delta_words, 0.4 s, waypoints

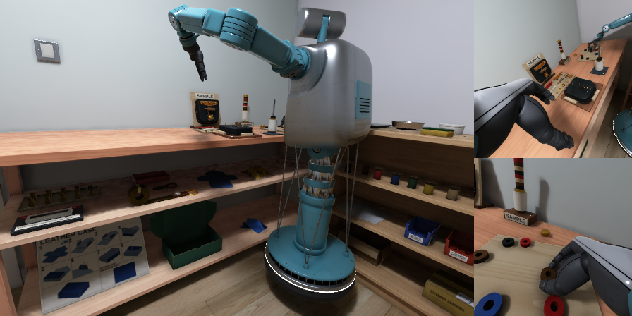R 370 153 1681, -40 87 -29, -59 0 81, 17, tips 15 23 125, 15 66 126, 6 44 75. L -145 -105 975, 34 94 5, 13 0 -99, 81, tips 15 1 124, 21 -95 126, 5 -95 125. Base. Camera 996, 1 24 97, 100 -5 0

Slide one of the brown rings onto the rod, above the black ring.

R up 6 close 17t501512497i502487496m500500497 L right 0 close 1t500500500i500499500 B500500500
